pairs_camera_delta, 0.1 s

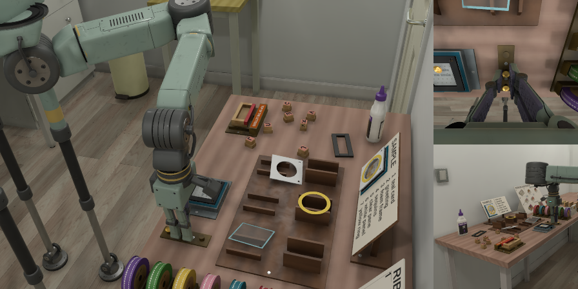R -67 168 898, 7 79 60, -32 59 -74, 13. Base. Camera 1391, -7 -79 -61

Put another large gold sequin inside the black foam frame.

position x=+0 y=-6 z=-3 grip=-1
